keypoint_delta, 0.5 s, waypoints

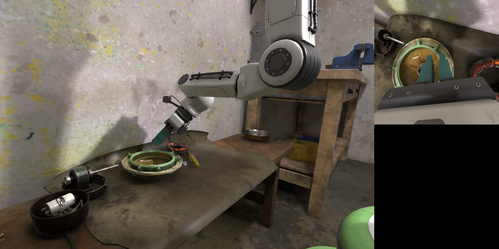R -103 212 727, -68 73 -3, 12 15 98, 15. Camera 766, 1 20 98, 100 -3 0

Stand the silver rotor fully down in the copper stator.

R410474460560515424509508441
